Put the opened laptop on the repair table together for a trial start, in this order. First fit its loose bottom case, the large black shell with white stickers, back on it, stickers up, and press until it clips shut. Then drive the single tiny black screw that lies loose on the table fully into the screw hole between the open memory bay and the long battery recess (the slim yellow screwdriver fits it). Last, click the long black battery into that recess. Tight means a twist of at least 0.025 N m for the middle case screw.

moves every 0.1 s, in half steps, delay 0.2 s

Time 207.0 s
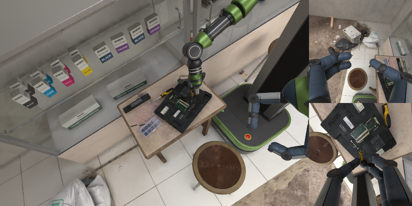C561 R517697370492600501457495590000t500493644i512514646m488506646e582604423 L537592274434564461449500586038t500528629i512473630m488473630e638604327

R503498506500346498500
R503498508500346498500
R501496508502346498500
R499496508502346498500
R497498506504346499500
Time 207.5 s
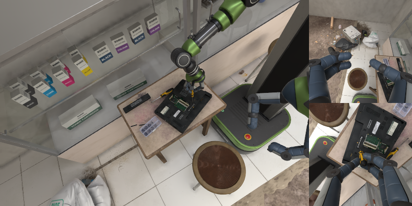C561 R517697371494600494401495514000t500493644i512514646m488506646e571602417 L537593274434564461449500586038t500528629i512473630m488473630e638604327

R497498506504346499500
R497498506504346501500
R497498504502346500500
R497498504502346500500
R496498501502346500500
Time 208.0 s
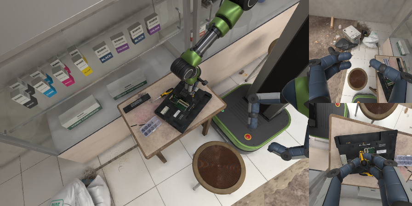C561 R516697372503600493451495413000t500493644i512514646m488506646e565600409 L537593274434564461449500586038t500528629i512473630m488473630e638604327

R496498499502346502500
R496498499502346502500
R498498498500346502500
R498498498500344502500
R501498496500344502500
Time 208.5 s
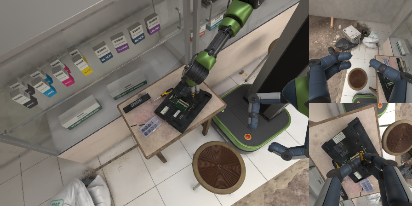C561 R515697371508600500554495416000t500493644i512514646m488506646e574602413 L537593274434564461449499586038t500528629i512473630m488473630e638604327

R501498496500346502500
R501498496498352502500
R501498496498370502500
R500500498496390503500
R500500498496414503500
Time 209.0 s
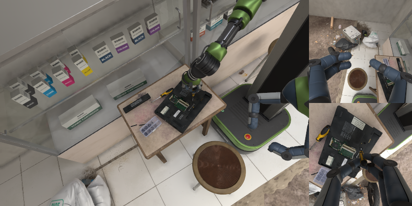C561 R515697371506600507600494498000t500493644i512514646m488506646e583604422 L537592274434564461449499586038t500528629i512473630m488473630e638604327

R498500498496434503500
R498500498498452502500t500507497m500499500
R500500500498468502500t500505498i500490496m500500501
hold
hold
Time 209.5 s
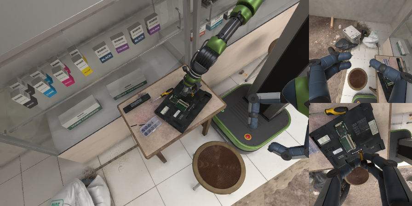C561 R515697370501600508587496550000t500493644i512514646m488506646e588604427 L537593274434564461449499586038t500528629i512473630m488473630e638604327

hold
hold
R500498500
hold
hold
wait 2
